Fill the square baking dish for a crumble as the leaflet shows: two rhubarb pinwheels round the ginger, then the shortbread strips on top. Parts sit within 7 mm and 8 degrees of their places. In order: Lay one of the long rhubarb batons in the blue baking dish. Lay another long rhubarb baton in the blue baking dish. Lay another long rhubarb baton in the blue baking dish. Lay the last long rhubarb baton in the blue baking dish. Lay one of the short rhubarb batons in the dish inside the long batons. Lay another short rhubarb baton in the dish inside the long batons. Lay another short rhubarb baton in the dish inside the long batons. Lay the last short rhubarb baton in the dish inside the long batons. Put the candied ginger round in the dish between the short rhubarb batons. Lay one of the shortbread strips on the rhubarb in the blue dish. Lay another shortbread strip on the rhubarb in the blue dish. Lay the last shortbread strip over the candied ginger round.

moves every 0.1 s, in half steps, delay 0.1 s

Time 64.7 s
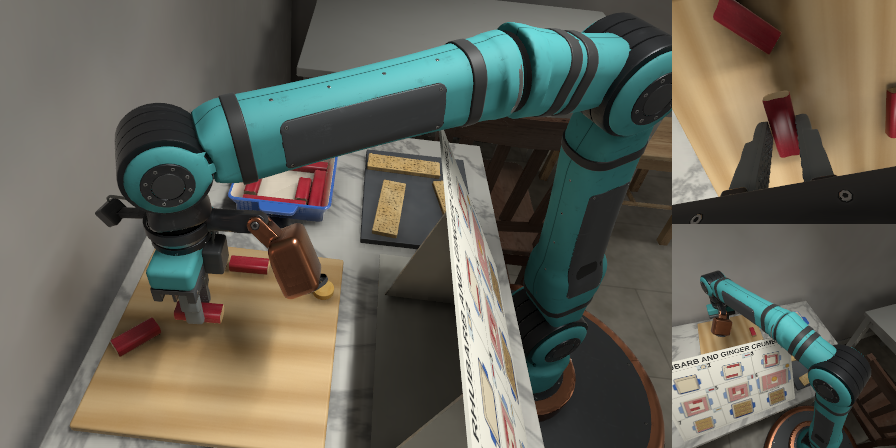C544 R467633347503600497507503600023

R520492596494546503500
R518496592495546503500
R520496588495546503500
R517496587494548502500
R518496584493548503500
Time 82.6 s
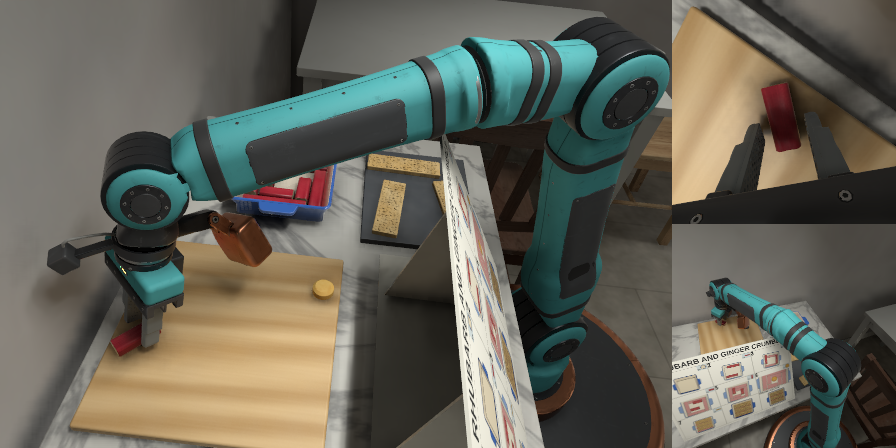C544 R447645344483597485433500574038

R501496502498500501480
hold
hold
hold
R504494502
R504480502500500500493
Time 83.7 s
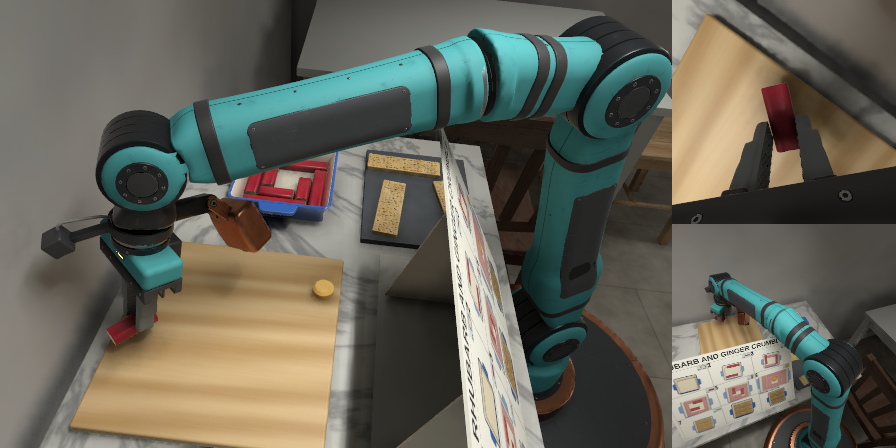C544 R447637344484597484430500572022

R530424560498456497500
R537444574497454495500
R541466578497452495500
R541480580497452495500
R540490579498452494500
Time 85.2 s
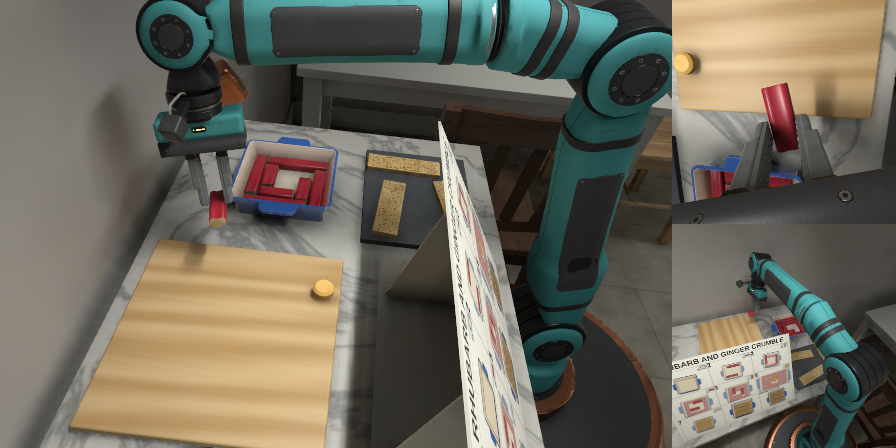C544 R467622385515597480403511480022

R536498565502454494500
R535498565503454495500
R535498563505452496500
R536498564505452496500
R536498564505452497500
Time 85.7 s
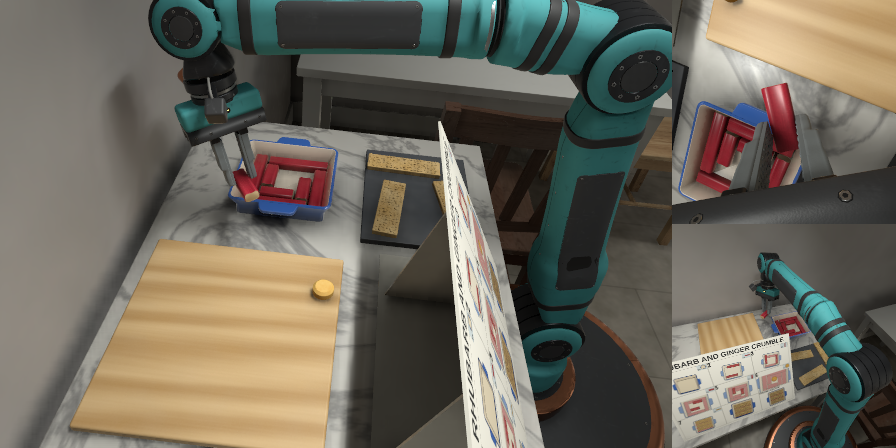C544 R474622399524596488415515449022

R537498566504452496500
R538496566504452496500
R537496568505452496500
R538496568505452497500
R540500569505452497500
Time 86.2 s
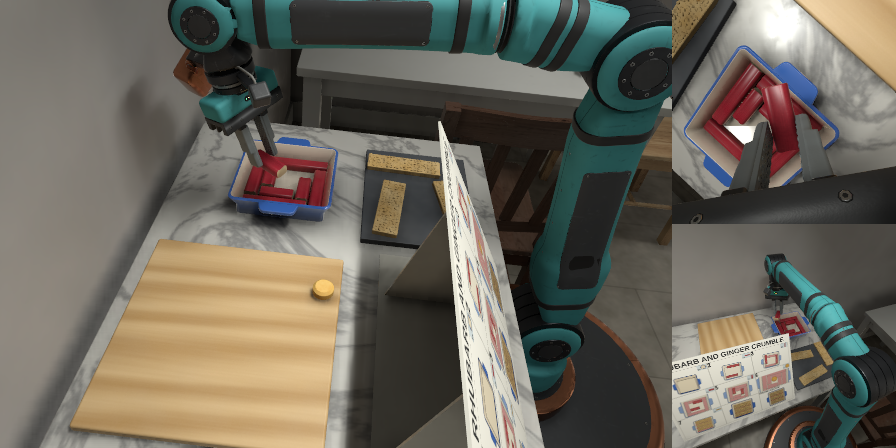C544 R481622413529596500439518423022

R542504573505452497500
R541510576506454500500
R538522576506454500500
R526538567506454498500
R515554556506458499500
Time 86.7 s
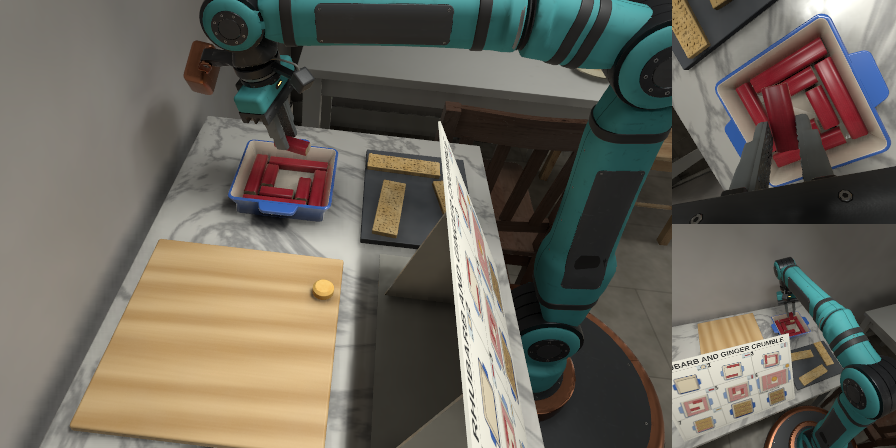C544 R489624428528595513468522408022

R503560538506464499500
R495554520504474500500
R496534508502484502500
hold
hold
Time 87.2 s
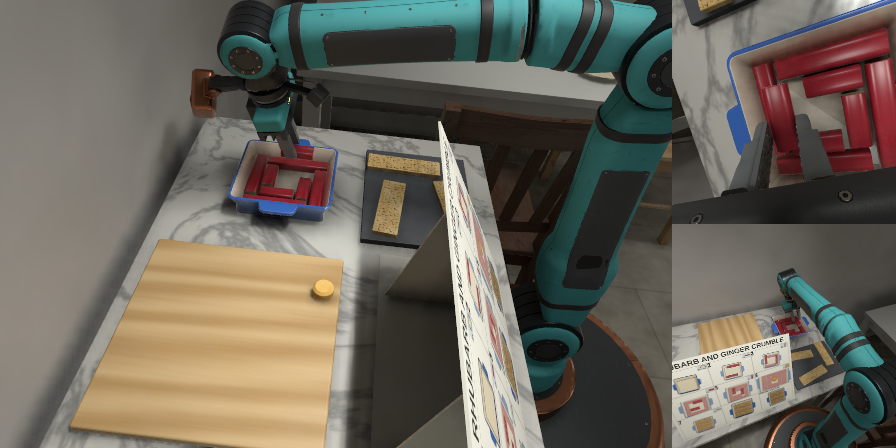C544 R490635436525594523491525404022

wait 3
R500498498
hold
R500498496
hold
R502498498
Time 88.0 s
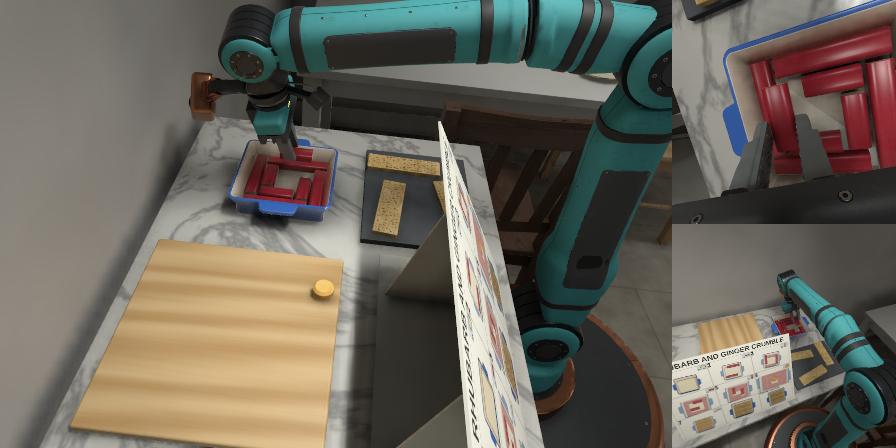C544 R490636435524594523492525404022

hold
hold
R502512500
R502528500502500498500
R502538500
R502540500
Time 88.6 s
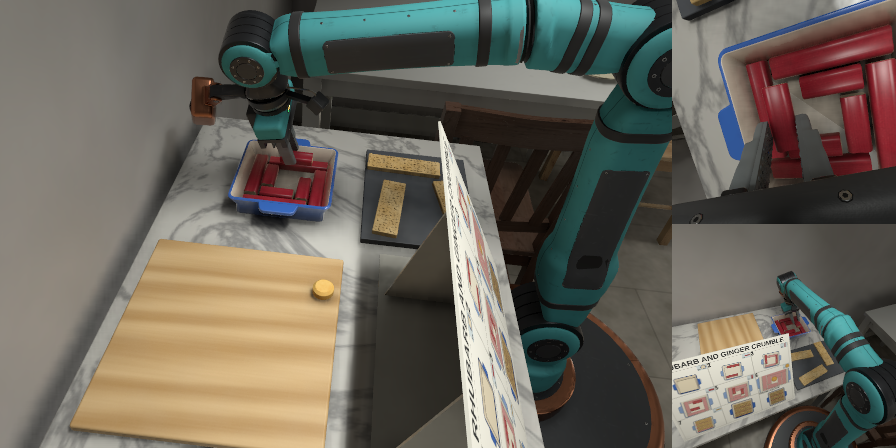C544 R490638435524594523492526404022

R502534500
R504530500
R502524500
R502518500500500500510
R502508500500500500504
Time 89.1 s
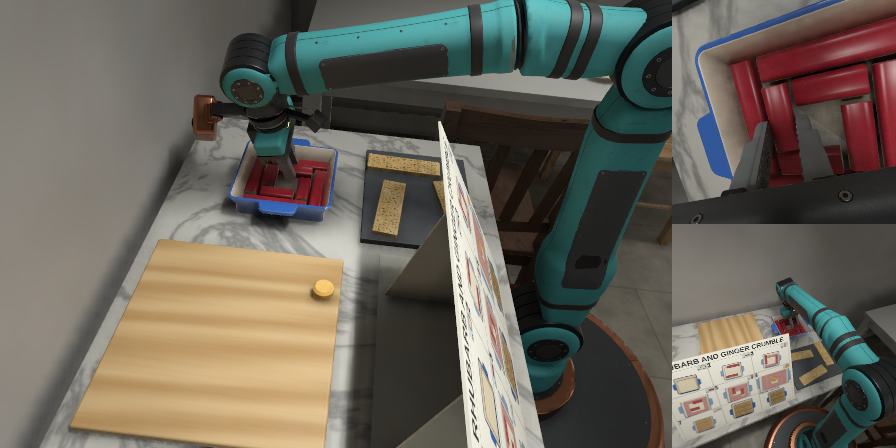C544 R490646435525594524492526404026

hold
hold
R502498500
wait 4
R502482500
R502466498
R503444490500494504500
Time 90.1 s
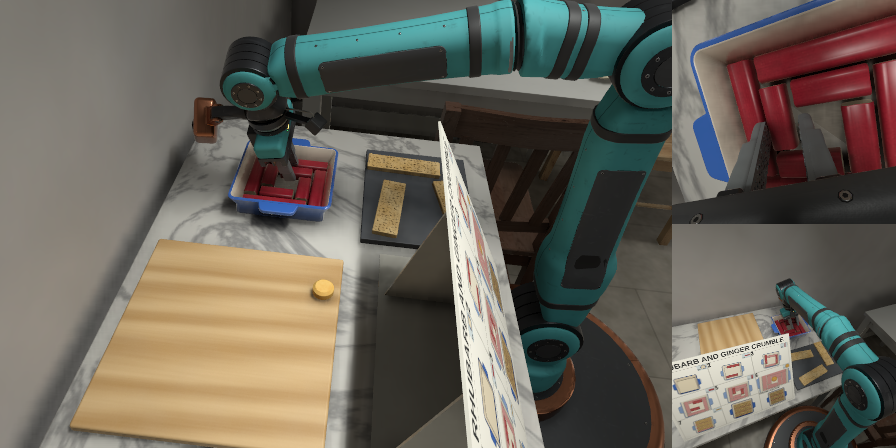C544 R490646435525594524492526404026

R505434478497484510500
R511438463495474516500
R514450449494466520519
R516466441494462523500
R516476437491460523500
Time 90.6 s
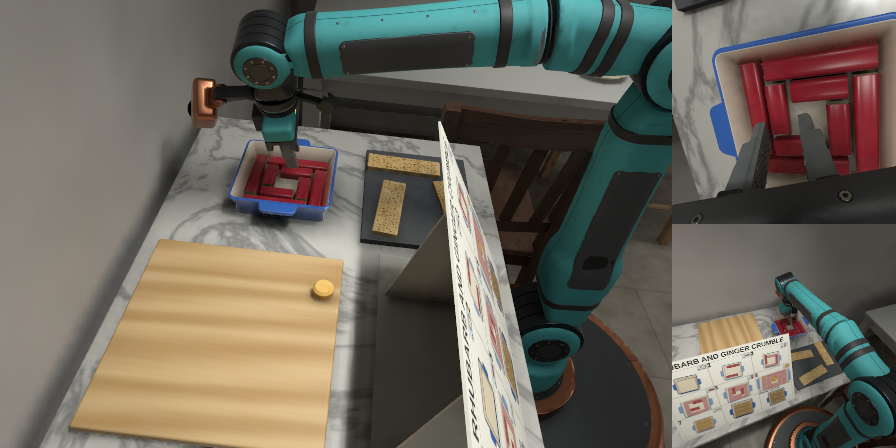C544 R491635430515596524503524403034

R515484440490460525500
R517488440488460524500
R516492442487460524500
R516494442486460523500
R515496444484460521500
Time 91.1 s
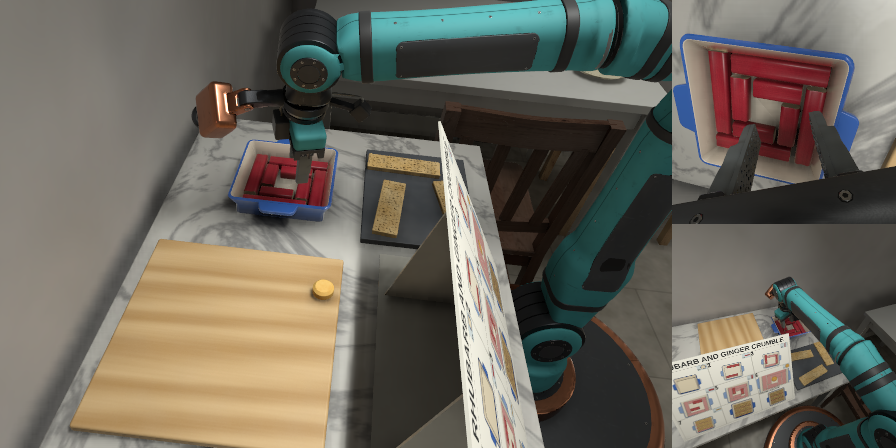C544 R494632418492598519527520406045

R516496446483460520500
R516496446482460521500
R516496446481460521500
R515494448479460519500
R517496448479460517500
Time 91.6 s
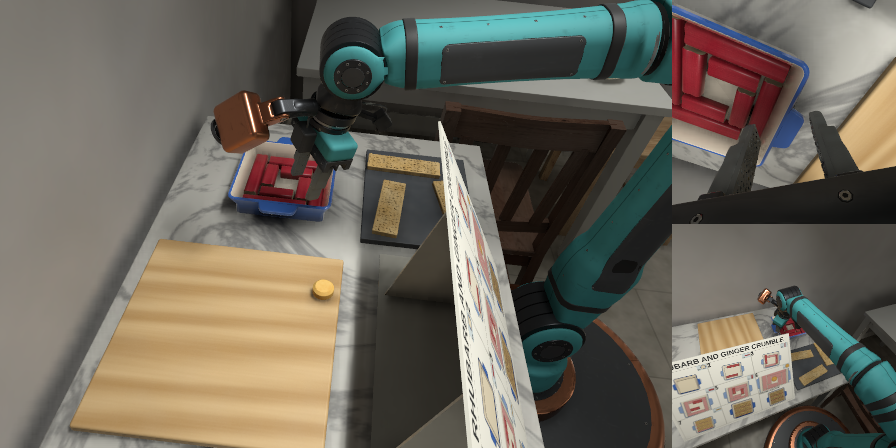C544 R497631406474597503551516415045

R517494448477460515500
R518496449476460515500
R517496447475460515500
R517496447474460515500
R517496446475462512500
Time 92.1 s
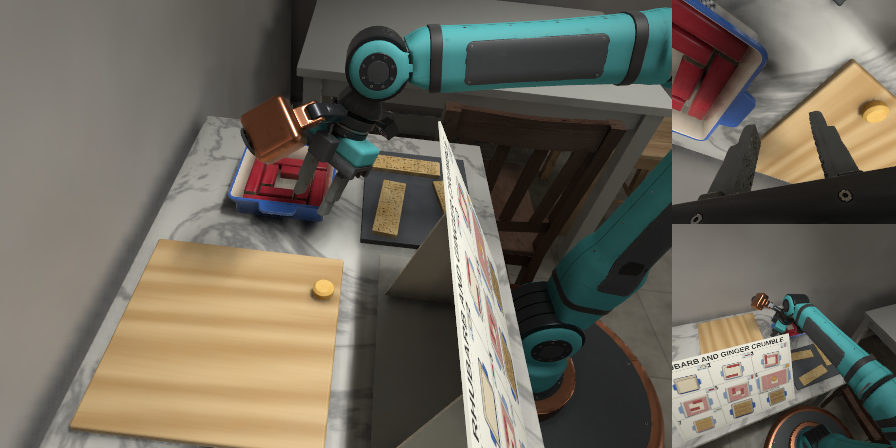C544 R500631395466592479572511431045

R516496447473462510500
R518498445473460509500
R518500445472460508500
R519504441473460505500
R518506439472460503500
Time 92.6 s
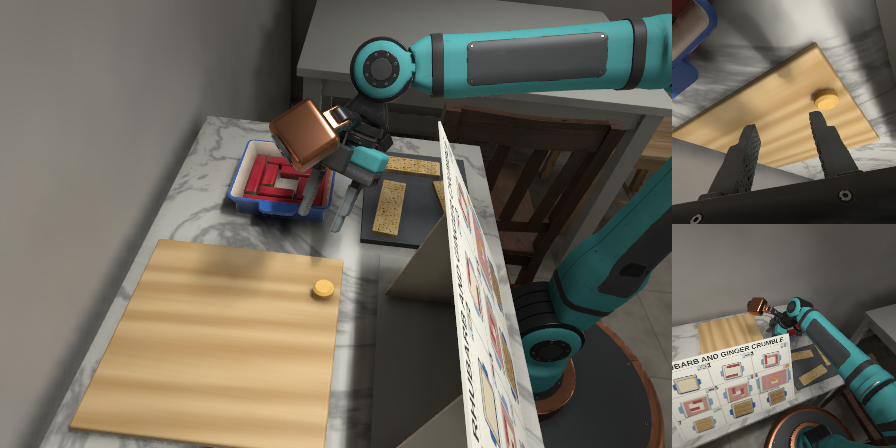C544 R504630384469583453588507453045

R517516438472460502500
R518524440472462501500
R515534451474466500500
R510538466477472499500
R506528480
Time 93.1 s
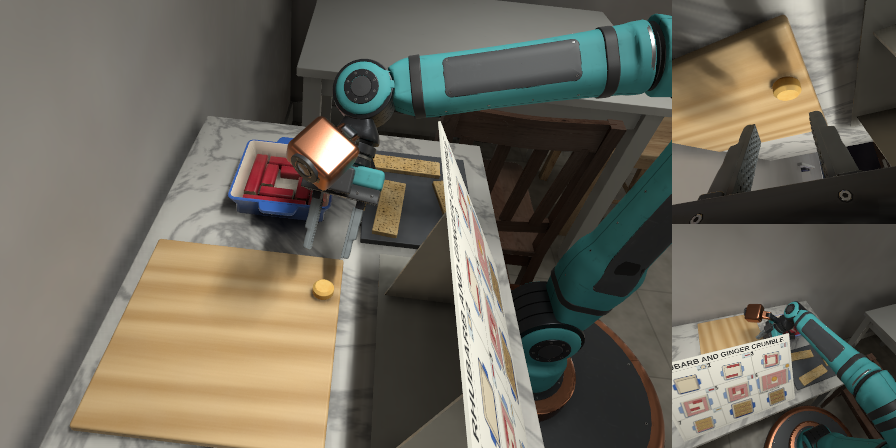C544 R507634372483571432597502478045

hold
R502502496497496499500
hold
hold
R503498501
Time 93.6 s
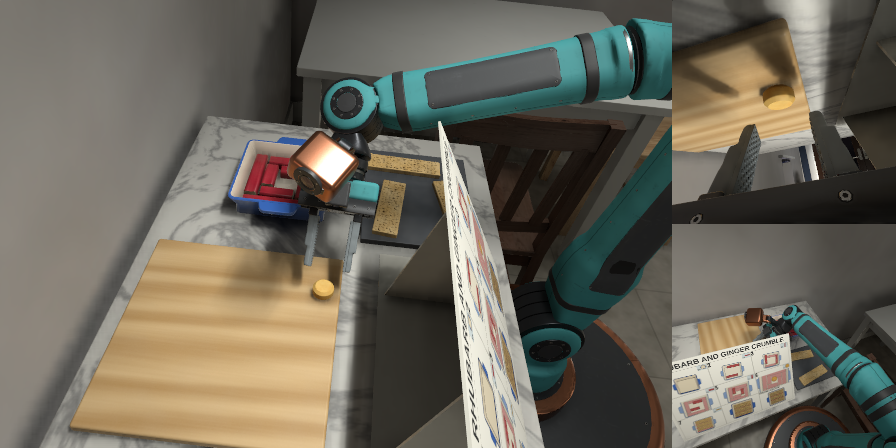C544 R507638369489567426599500486045

R502504496
R501514490502500499500
R497522483
R498524480
R498522480
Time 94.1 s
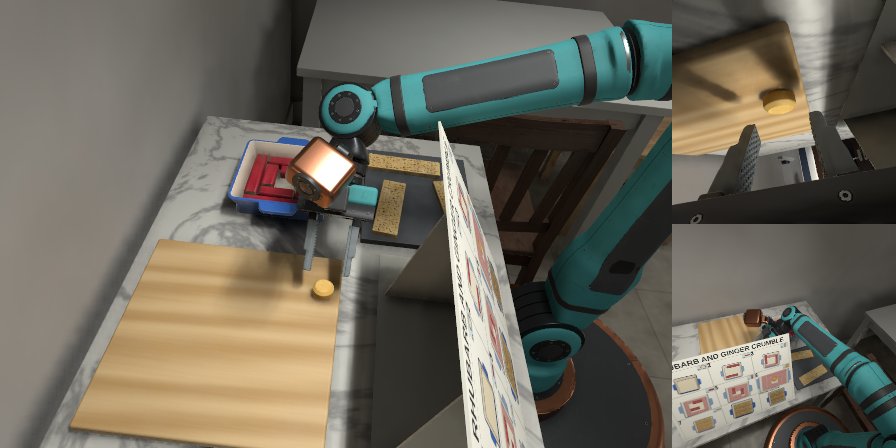C544 R507640368489567427599500486045

R498518485
R499514489
hold
hold
hold
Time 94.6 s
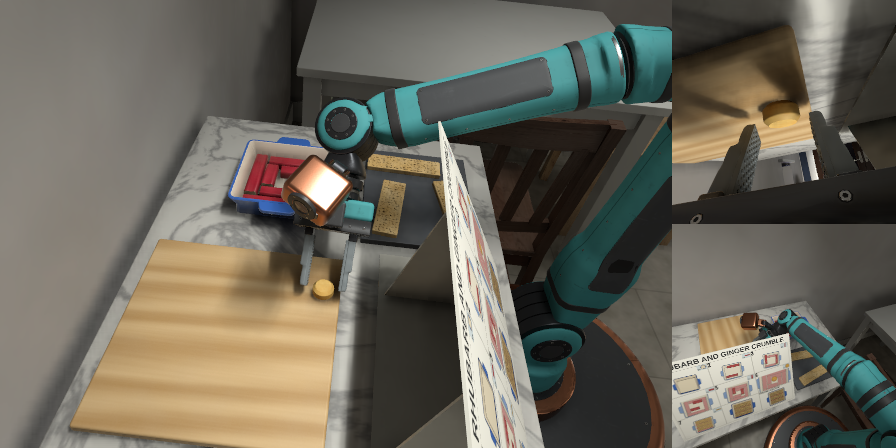C544 R506644365490567427599500486045

R503498501500500500480
hold
hold
hold
R502490499
R502476499500500500493
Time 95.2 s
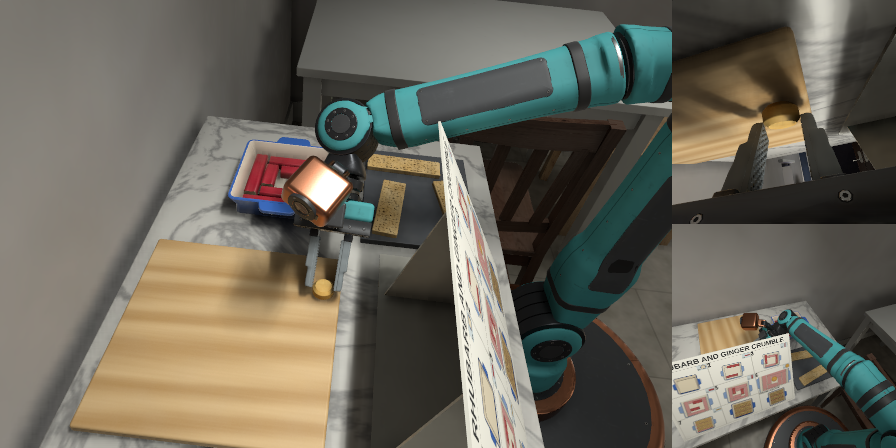C544 R506644365490567427599500486031

R500456504500502500504
R500440512
R493434532500508500500
R481438564500518500500
R473454592500528500500
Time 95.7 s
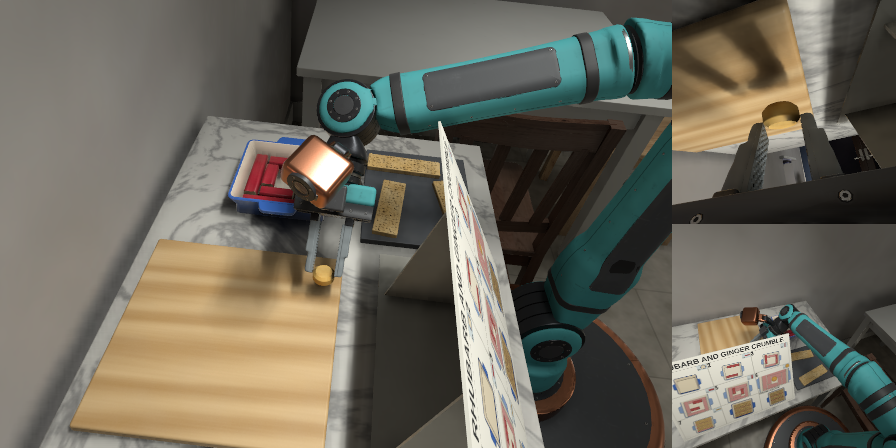C544 R506636366489567427599500484031

R466470615500536500500
R464486624501542502500
R461494627501544502500
R464498626501546502500
R462500627501546501500
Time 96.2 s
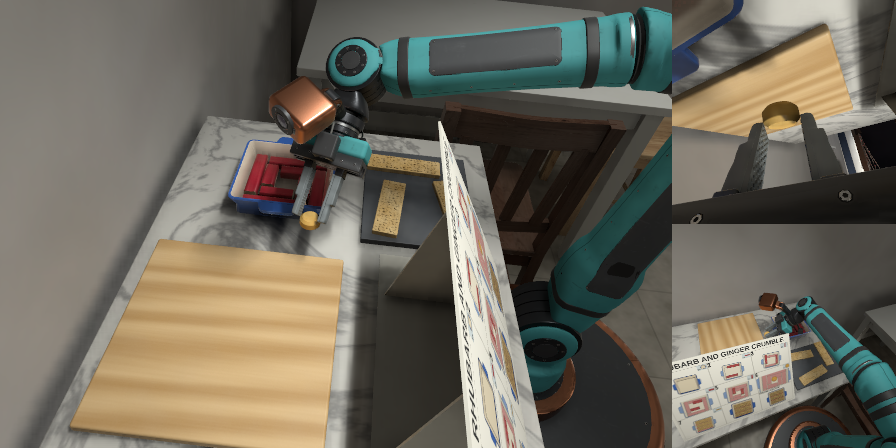C544 R499630389471567431592499461031

R463500625501546501500
R463502626502546501500
R465506619503542499500
R469510607503534499500
R475518584502526501500
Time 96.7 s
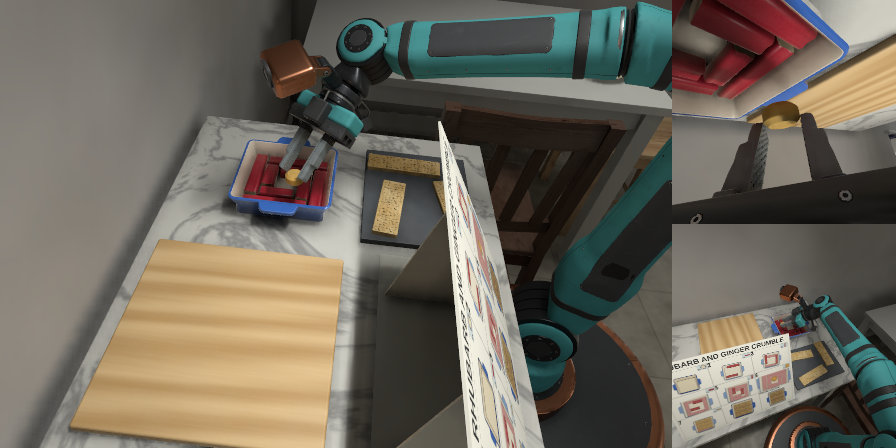C544 R491630415451567444575499434031

R482526560502520501500
R490526535502514501500
R495516518
R500506506
hold
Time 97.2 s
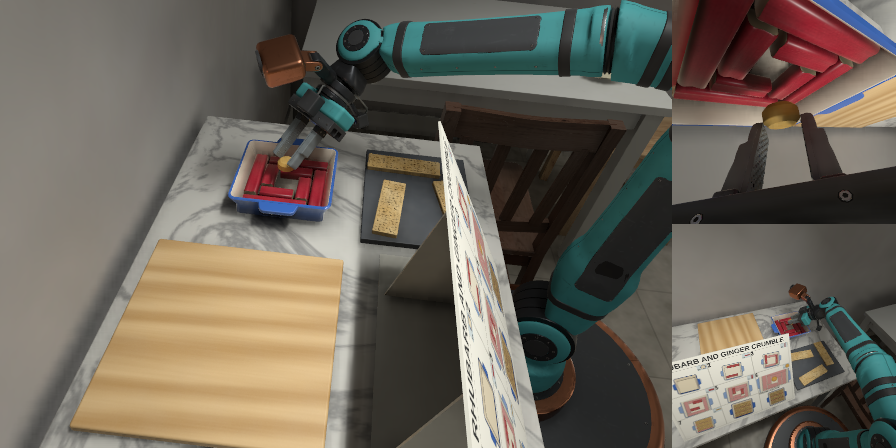C544 R487635427444567452565500424031

hold
hold
R503512499
R503526499
R503536499
R503538499497500501500
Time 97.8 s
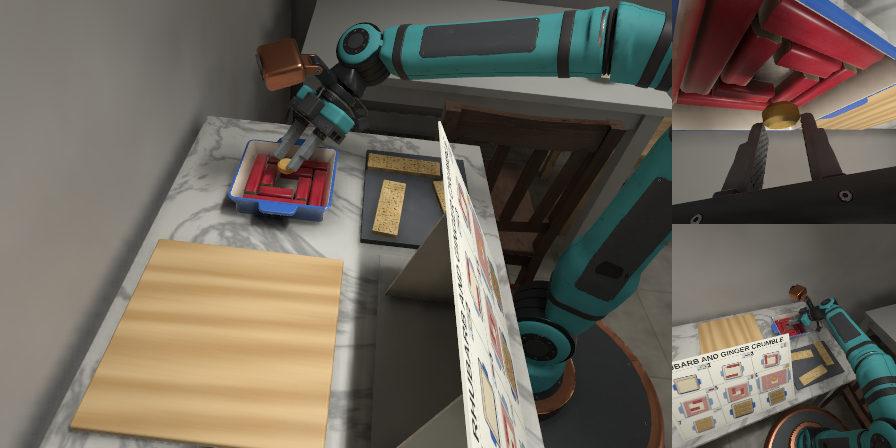C544 R487637427444567452565500424031

R503534499
R503530499
R503524499
R502516501500500500510
R500508500500500500504
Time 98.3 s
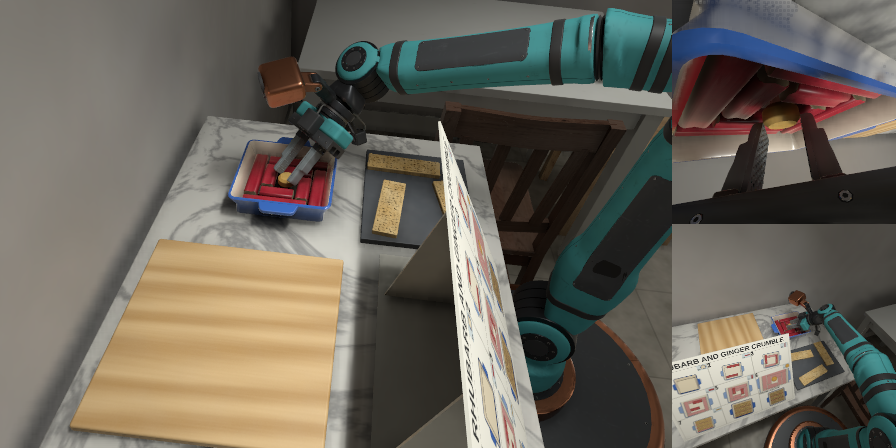C544 R487644427443566451565500424031

hold
R501500498
hold
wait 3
R502482501
R504464501
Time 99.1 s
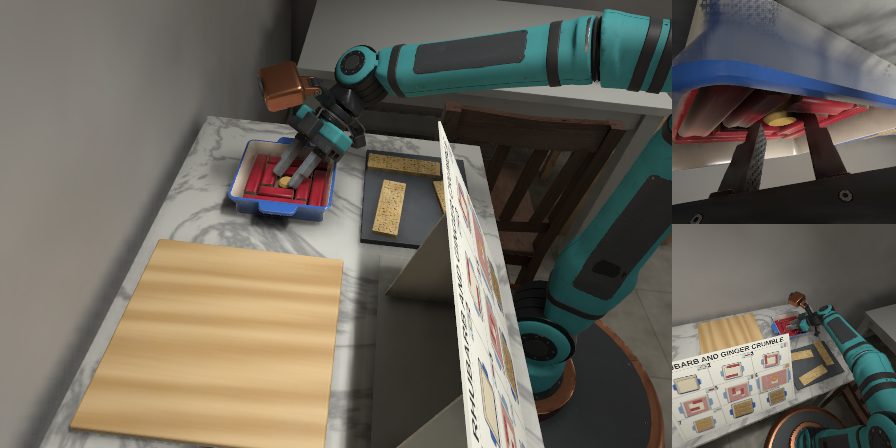C544 R487645427443566451565500424035

R512442502503504499500
R526428505503510499500
R556428515503520499500
R587438524503530497522
R611458533503538497500
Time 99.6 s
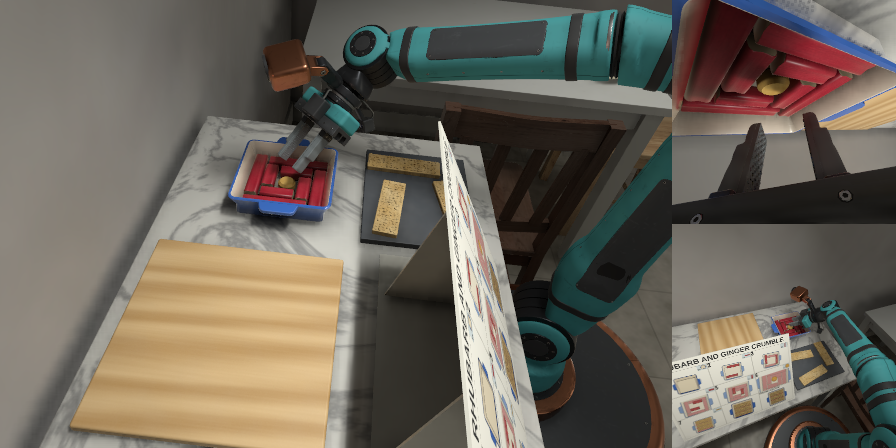C544 R490635428442567455561500421035

R625476535503544495500
R627490537503548494500
R626498536503550494500
R624500538504548494500
R624502539504548494500
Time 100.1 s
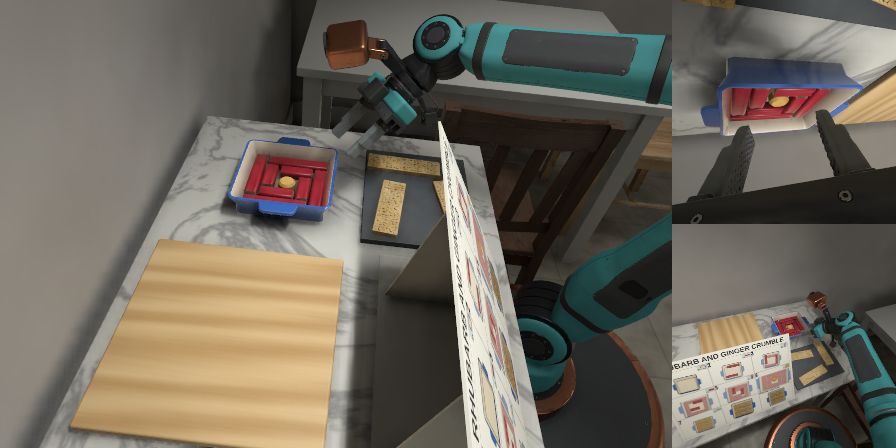C544 R515630436433570475534499406057

R627504538503548492500
R627510539503546492500
R612524536503542493500
R592540533502534493500
R559550524503526495500
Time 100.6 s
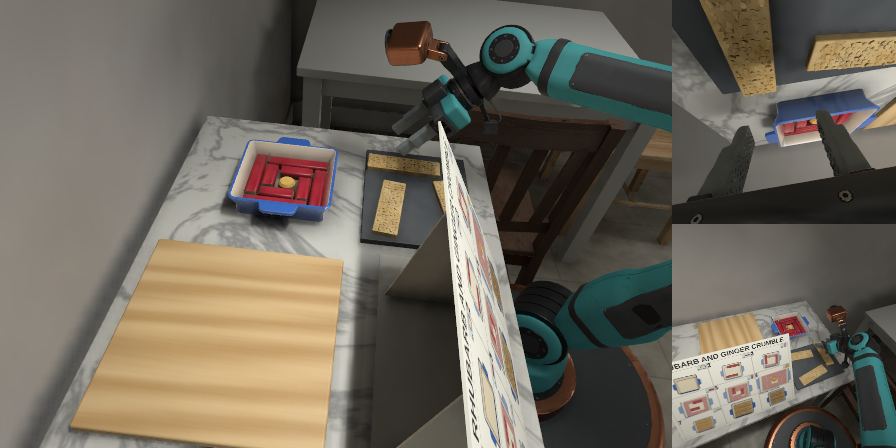C544 R540631443431573498502500400057

R528550517500520496500
R508538509
hold
hold
hold
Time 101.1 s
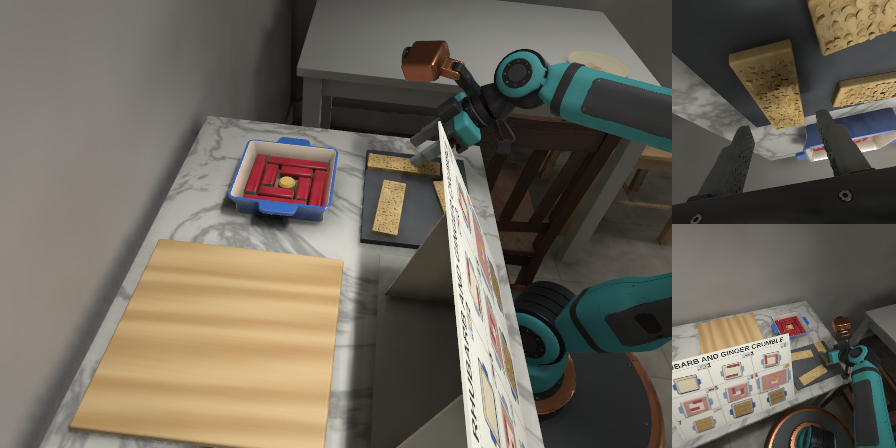C544 R547640446434574507489500401057

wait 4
R499500503
hold
hold
hold
R494508501
R487516502
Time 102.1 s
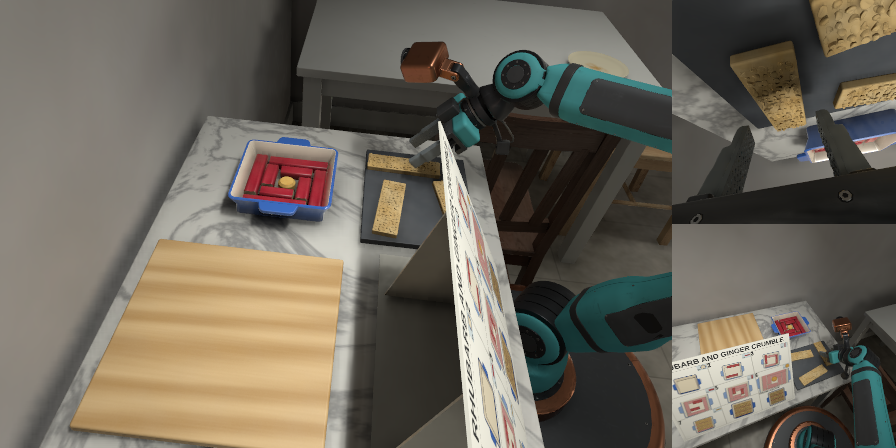C544 R547640447434575508489500401057

R481524502
R481524502
R484520503
R486516503
R492510502
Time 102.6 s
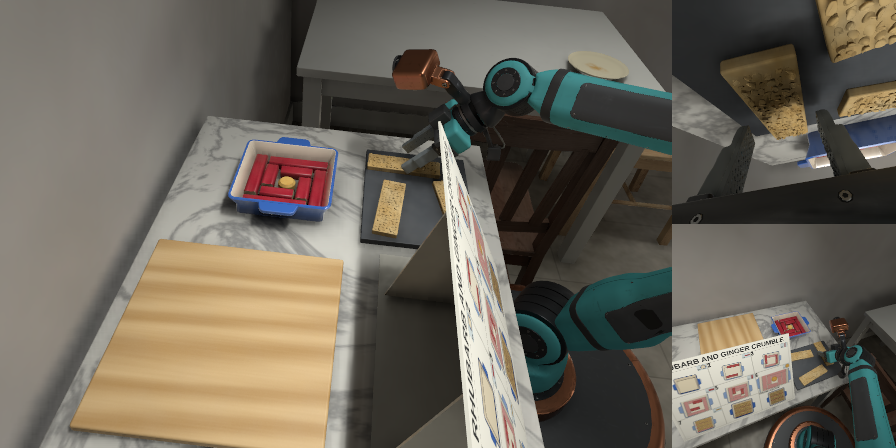C544 R544644447434575508489500401057

hold
hold
R500500500501500502480
hold
hold
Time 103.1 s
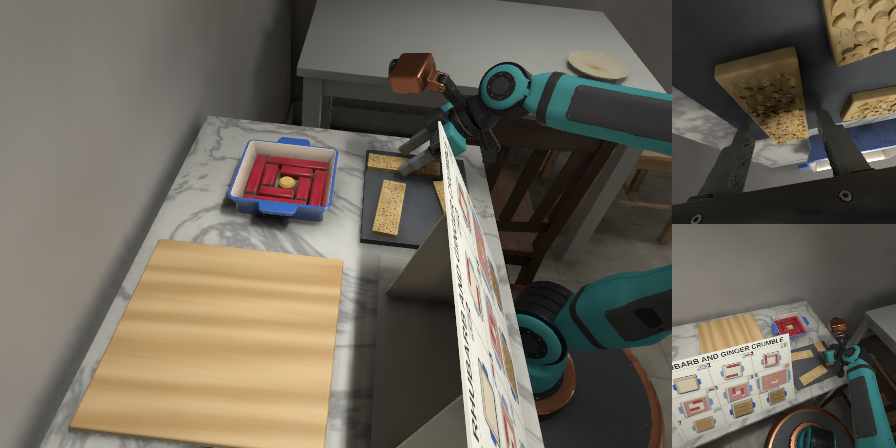C544 R543646447434574508489500401047

R501498502
R501496502
R501482502500500500493
R498464501500498500504
R495444498498494501500
R486434494497486499500
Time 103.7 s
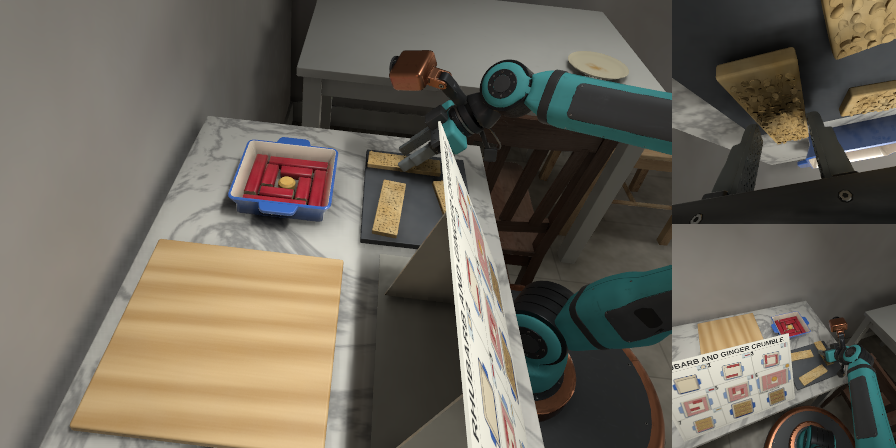C544 R542643447433574508489501401041

R472436487496474500500
R460450481496462500500
R452466478494454500500
R450478477494450500500
R450484476492450500500
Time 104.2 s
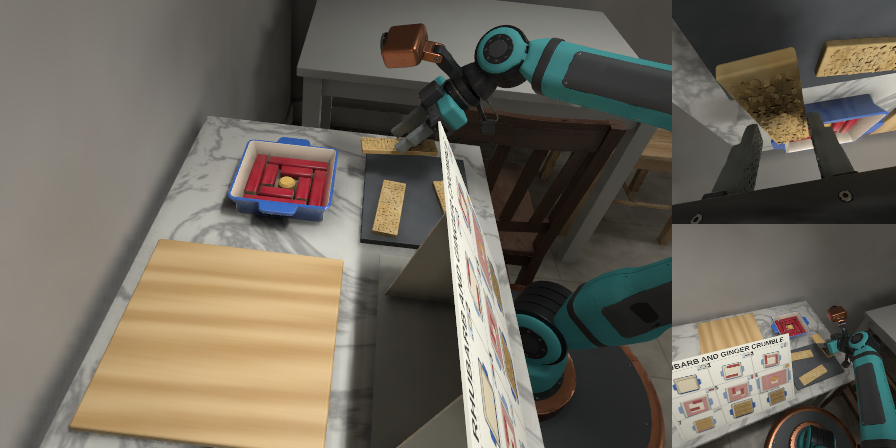C544 R537632444434575494508499400041

R453490476492450500500
R455492477492450499500
R455496478492450498500
R457498479492450498500
R458498478494450497500
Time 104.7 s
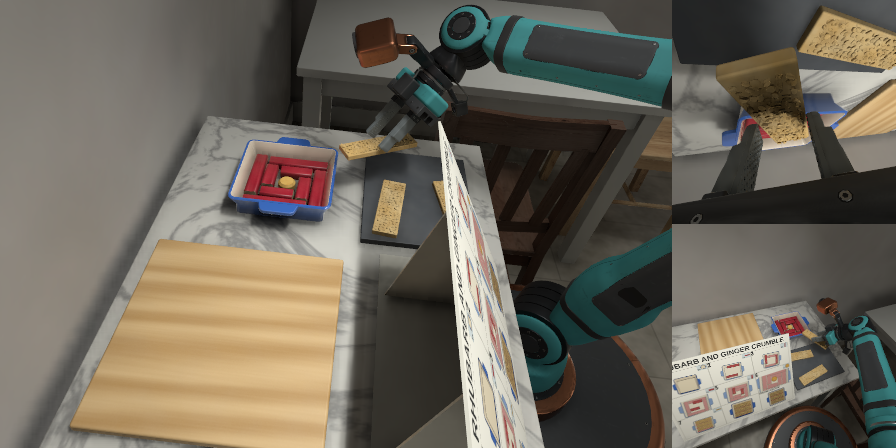C544 R527630439441574468542494410041

R459498478494448497500
R458498477495448497500
R459500478493450496500
R457500478493450495500
R457498478494450495500
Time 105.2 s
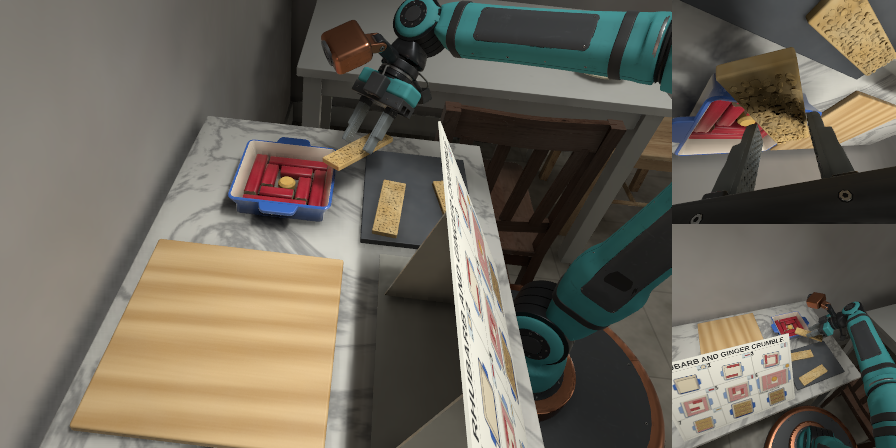C544 R518630435459574447572490431041

R458500477496450495500
R457502477496450495500
R455502476497450495500
R451504475497450494500
R452508476497452494500
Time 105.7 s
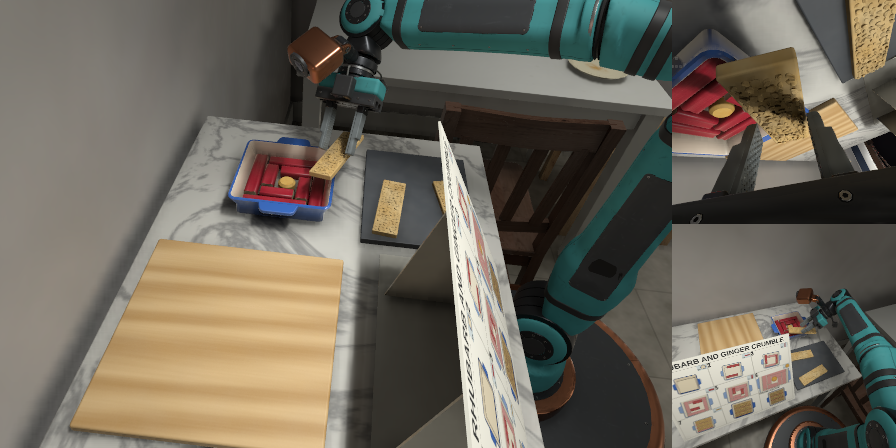C544 R508631430484574435591485461041

R457518477498456494500
R466524482497462495500
R479520487498474497500
hold
hold
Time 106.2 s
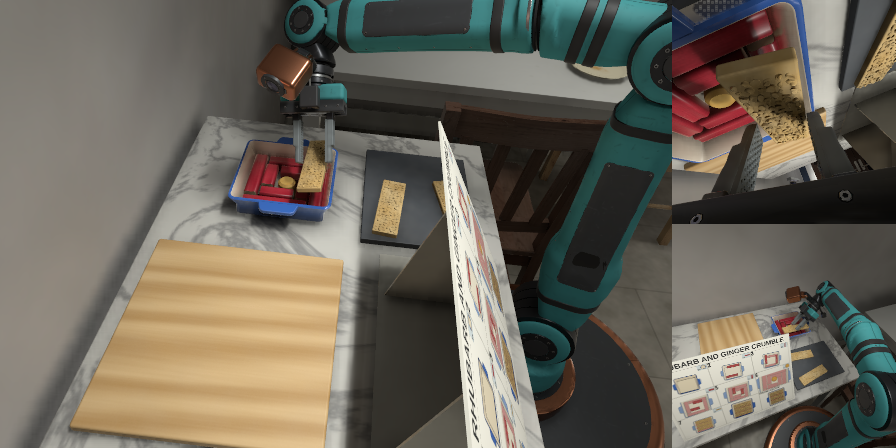C544 R500635426507573432598481490041

hold
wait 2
R501498497
R503498497
hold
hold
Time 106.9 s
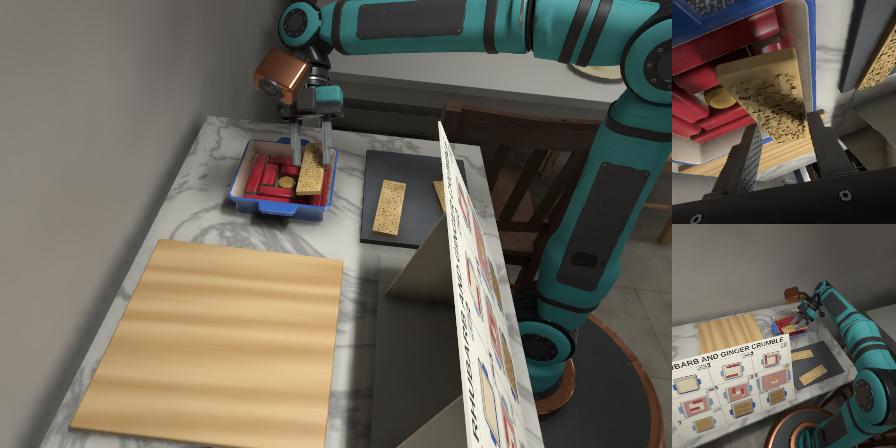C544 R499635426508573432598481492041

hold
R502508499
R502520499
R502528499
R502526499
R502520499
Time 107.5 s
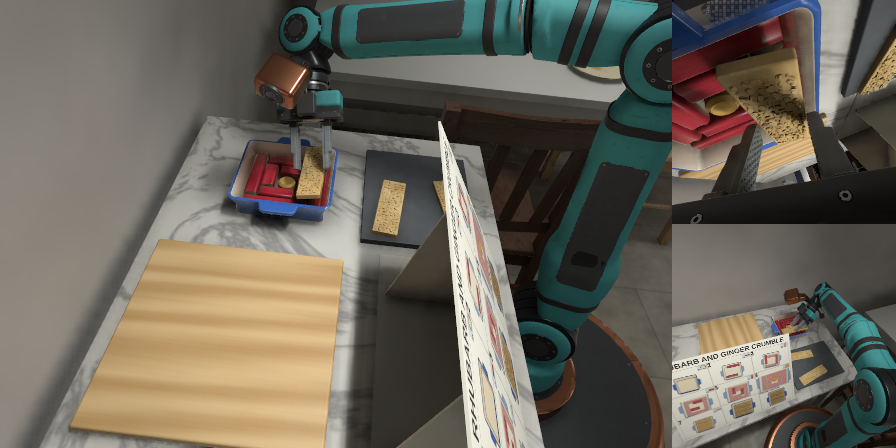C544 R499638426508573432598481492041

R502516499500500500510
R502508499500500500504
hold
hold
hold
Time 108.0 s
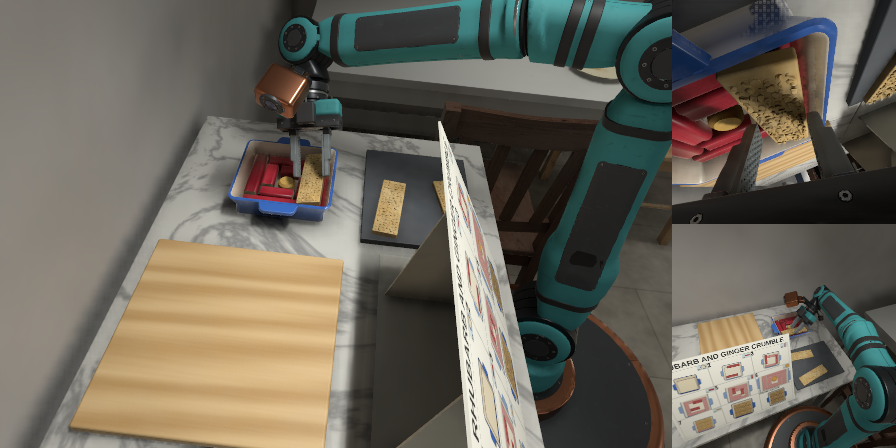C544 R499641426509573432598481492041

R501498497
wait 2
R502498499
R502496499
R502484499
R504468498
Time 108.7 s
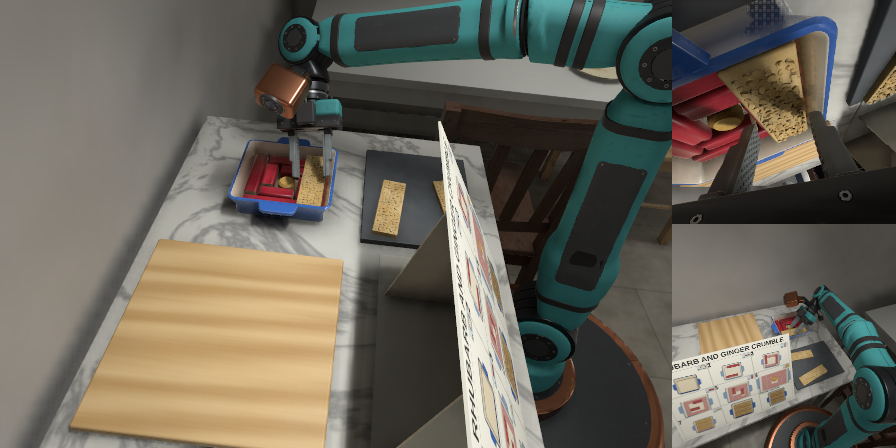C544 R499641426509573432598481492045

R517452499500498500500
R536444498501498502500
R568450497500496504500
R595460495500494506511
R619476494499492509500
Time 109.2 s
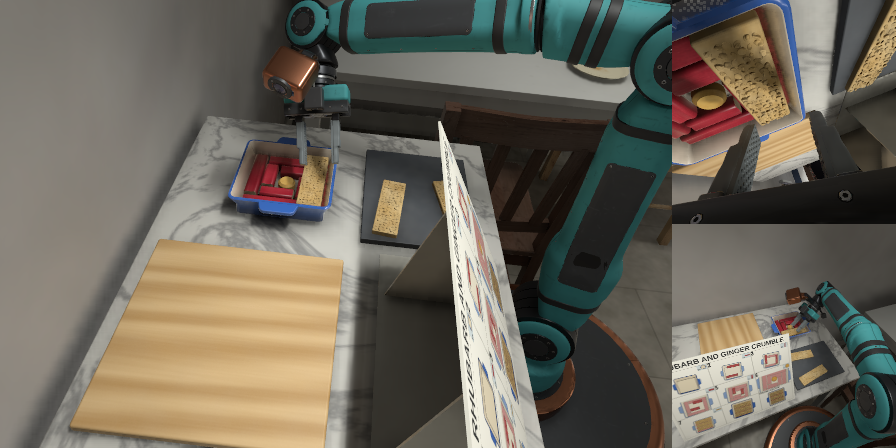C544 R504633426509573432598482493045

R627486493499490509500
R633494493500488511500
R632498492500488511500
R634498494500488511500
R633500494500488511500
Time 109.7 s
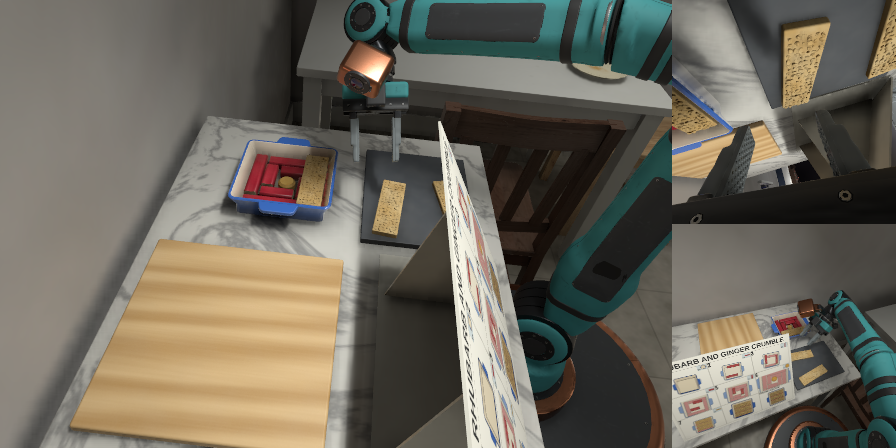C544 R530630424507573433599490500056

R632506492499488511500
R627514489499490509500
R611526487498490507500
R590538486499492504500
R559546488499494504500
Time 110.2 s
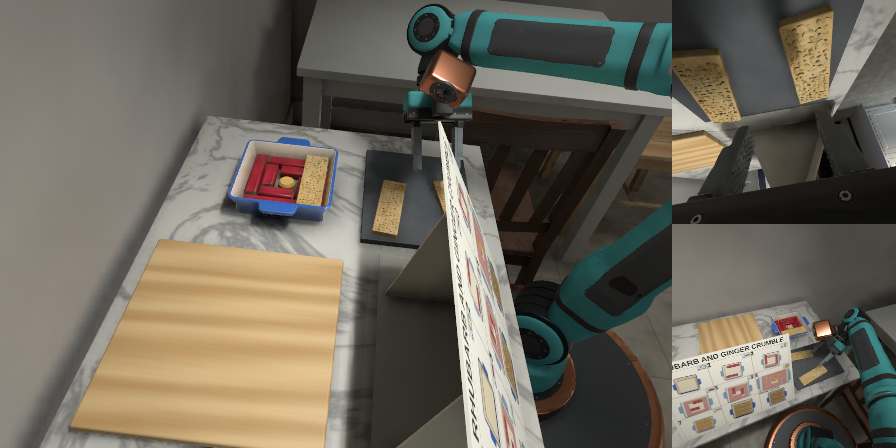C544 R556632423506573432600498507056

R534544489
R516532492501496502500
hold
hold
hold
